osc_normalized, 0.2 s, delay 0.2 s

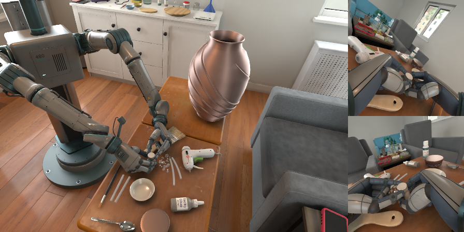R 760 130 20, 13 74 -66, 99 -17 1, 23, tips 16 30 122, 24 67 123, 7 69 122, -8 29 70, -17 31 61. L 751 138 49, 29 -91 -29, -95 -30 -2, 0, tips 16 -39 122, 15 -73 123, 7 -32 70, -8 -29 64, -17 -31 56. Camera 1169 -124 661, -57 49 -65, 62 78 5

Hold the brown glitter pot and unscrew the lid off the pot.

[-0.002, 0.002, -0.008, 0.000, 0.000, 0.000, 0.83, 0.006, 0.045, -0.035, -0.001, -0.026, -0.010, -0.002, -0.025, -0.012, 0.001, 0.001, -0.018, 0.000, 0.000, 0.000, 0.000, 0.000, 0.000, 0.000, 0.000, 0.000, 1.00, 0.000, 0.000, 0.000, 0.000, 0.000, 0.000, 0.000, 0.000, 0.000, 0.000, 0.000, 0.000, 0.000, 0.000, 0.000]
